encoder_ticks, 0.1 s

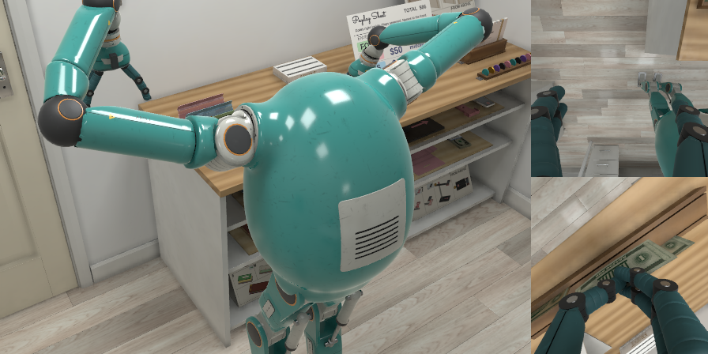R joints 60 104 -67 113 103 -50 -39, 412 -410 127, 23 20 -95, 45 84 29, 0, tips 0 -1 143, 12 2 145, -12 3 146. L joints -29 109 74 113 -59 111 -50, 283 388 393, 0 1 -100, 1 -100 -1, 126, tips 0 75 145, 12 -74 147, -12 -74 147. Torso joints 471. Base. Camera -891 679 1059, 69 -41 -60, -50 -87 2
2735,3226,1283,3334,3217,1484,1609,0,0,-1,143,12,2,145,-12,3,146,1722,3290,2890,3338,1380,3311,1478,126,0,75,145,12,-74,147,-12,-74,147,471,0,0,2048

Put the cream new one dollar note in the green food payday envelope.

2779,3248,1330,3357,3247,1411,1634,0,0,15,133,12,-12,137,-12,-12,138,1721,3290,2890,3338,1379,3310,1478,126,0,75,145,12,-74,147,-12,-74,147,471,0,0,2048
